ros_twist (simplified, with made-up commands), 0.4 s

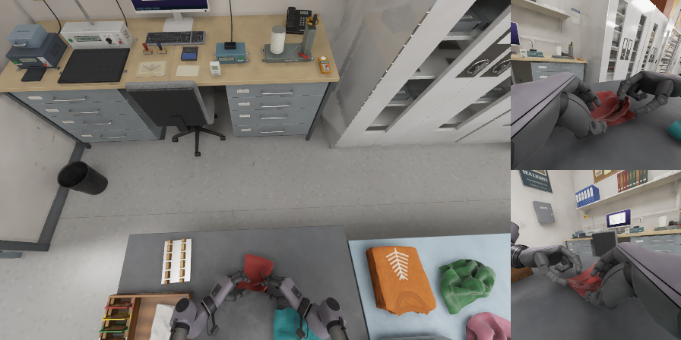R 110 -44 837, 5 80 -60, 92 21 34, 29, tips 15 25 124, 22 69 125, 5 69 125, -11 40 66, -27 38 60. L 123 43 831, 1 -76 -65, -92 24 -30, 29, tips 15 -25 124, 22 -69 125, 5 -69 125, -11 -40 66, -27 -38 60. Base. Camera 220 -2 1753, 41 -1 -91, -3 -100 0

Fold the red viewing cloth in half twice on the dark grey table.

right_twist: {linear: {x: -0.021, y: 0.001, z: -0.003}, angular: {x: 0.00, y: 0.00, z: 0.00}}
right_gripper: {position: 0.029}
right_thumb: {thumb_x: 0.000, thumb_y: 0.000, thumb_z: 0.000}
right_index: {index_x: 0.000, index_y: 0.000, index_z: 0.000}
right_middle: {middle_x: 0.000, middle_y: 0.000, middle_z: 0.000}
right_ring: {ring_x: 0.000, ring_y: 0.000, ring_z: 0.000}
right_little: {little_x: 0.000, little_y: 0.000, little_z: 0.000}
left_twist: {linear: {x: -0.012, y: 0.001, z: -0.001}, angular: {x: 0.02, y: 0.06, z: -0.05}}
left_gripper: {position: 0.029}
left_thumb: {thumb_x: 0.000, thumb_y: 0.000, thumb_z: 0.000}
left_index: {index_x: 0.000, index_y: 0.000, index_z: 0.000}
left_middle: {middle_x: 0.000, middle_y: 0.000, middle_z: 0.000}
left_ring: {ring_x: 0.000, ring_y: 0.000, ring_z: 0.000}
left_little: {little_x: 0.000, little_y: 0.000, little_z: 0.000}
cmd_vel: {linear: {x: 0.000, y: 0.000}, angular: {z: 0.000}}
